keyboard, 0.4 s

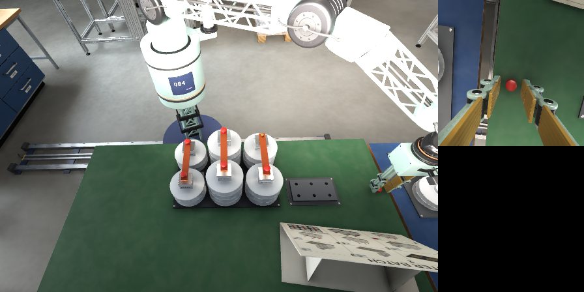R 590 822 358, -1 100 0, -100 -1 1, 42. Base. Camera 852, -5 82 57, 100 6 0

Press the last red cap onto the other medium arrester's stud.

> f7
